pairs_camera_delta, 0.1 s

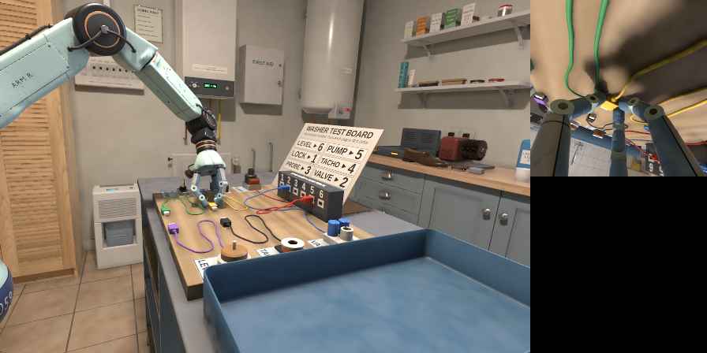R -140 71 835, 22 94 -26, 89 -8 44, 15, tips 0 -30 147, 7 5 147, -7 4 147. Base. Camera 1116, 5 -98 -21

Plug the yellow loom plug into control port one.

position x=+0 y=+1 z=+0 grip=-15 thumb thumb_x=+0 thumb_y=+2 thumb_z=+0 index index_x=-2 index_y=-1 index_z=-1 middle middle_x=+2 middle_y=-1 middle_z=-1
